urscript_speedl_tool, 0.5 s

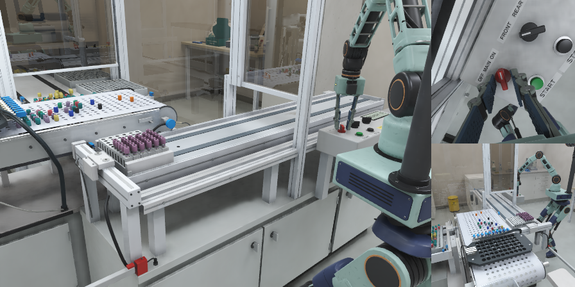R 498 438 1308, 0 100 0, 99 0 -11, 30. Base. Camera 472, 1 37 93, 100 -2 0

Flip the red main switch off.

speedl(in_tool([0.000, 0.000, 0.001, 0.00, 0.00, 0.00]), a=5)
rq_move(242)
set_base([0.000, 0.000, 0.000])
